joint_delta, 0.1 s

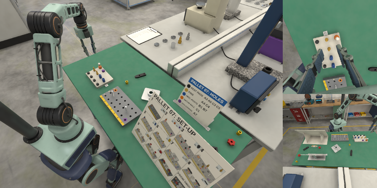R joints -21 30 8 77 -4 73 -38, 526 248 1052, 0 0 -100, 93 -38 -1, 42. Torso joints 335. Base. Camera -94 -503 1655, 56 31 -77, 47 -88 -2

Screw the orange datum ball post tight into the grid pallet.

R541549536497469454294500
